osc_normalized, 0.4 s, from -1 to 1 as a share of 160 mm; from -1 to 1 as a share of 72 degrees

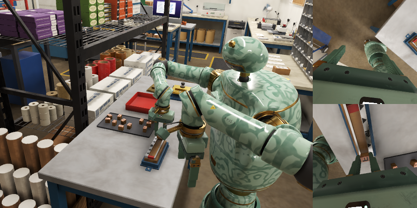R 383 -127 85, 0 0 -100, 91 -42 0, 25. L 383 304 246, 0 0 -100, 0 -100 0, 110. Base. Camera 574 851 721, -15 -89 -44, -99 14 6

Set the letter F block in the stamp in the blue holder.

[-0.001, 0.002, -0.013, -0.003, 0.000, 0.001, 1.00, 0.000, 0.000, 0.000, 0.000, 0.000, 0.000, -1.00, 0.000, 0.000, 0.000]
